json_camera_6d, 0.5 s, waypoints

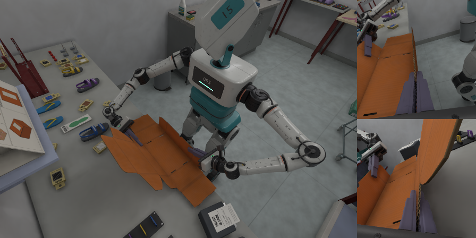R -214 145 987, 71 69 -15, -69 72 4, 3. L 66 163 964, -64 -22 74, 76 -36 54, 3. Base. Camera 1730, 6 -65 -76
{"right": {"position": [-0.214, 0.145, 0.987], "rotation": [-0.133, -0.076, -0.988, -0.695, 0.718, 0.039], "gripper": 0.003}, "left": {"position": [0.066, 0.163, 0.964], "rotation": [-0.145, -0.906, -0.398, 0.758, -0.360, 0.543], "gripper": 0.003}, "base": [0.000, 0.000, 0.000]}

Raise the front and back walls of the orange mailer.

{"right": {"position": [-0.246, 0.156, 0.985], "rotation": [0.182, -0.357, -0.916, -0.773, 0.523, -0.357], "gripper": 0.000}, "left": {"position": [0.021, 0.176, 0.956], "rotation": [-0.096, -0.953, -0.289, 0.730, -0.264, 0.630], "gripper": 0.052}, "base": [0.000, 0.000, 0.000]}
